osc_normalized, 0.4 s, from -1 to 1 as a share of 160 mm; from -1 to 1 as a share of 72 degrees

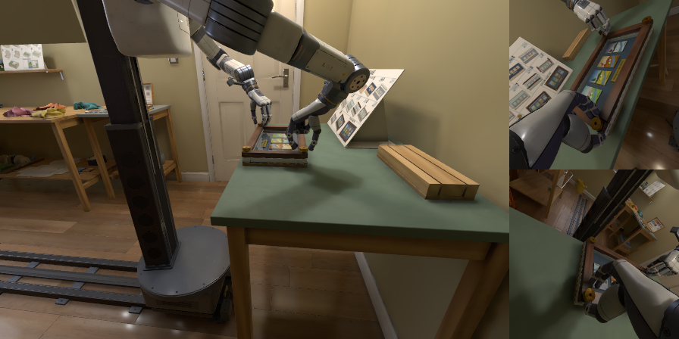R 479 -239 867, 0 1 -100, -86 51 0, 34, tips 15 22 124, 23 71 125, 6 71 125, -10 40 66, -21 39 60. L 380 132 865, -1 0 -100, -69 73 1, 34, tips 15 -22 124, 24 -71 126, 6 -72 126, -10 -40 66, -22 -39 60. Base. Camera 303 -887 1078, 4 92 -40, 100 -6 -3

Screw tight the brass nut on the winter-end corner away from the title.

[0.005, -0.003, -0.002, 0.002, -0.002, 0.623, 0.28, 0.000, 0.000, 0.000, 0.000, 0.000, 0.000, 0.000, 0.000, 0.000, 0.000, 0.000, 0.000, 0.000, 0.000, 0.000, 0.005, 0.004, 0.002, -0.002, -0.005, 0.598, 0.29, 0.000, 0.000, 0.000, 0.000, 0.000, 0.000, 0.000, 0.000, 0.000, 0.000, 0.000, 0.000, 0.000, 0.000, 0.000, 0.000, 0.000, 0.000]
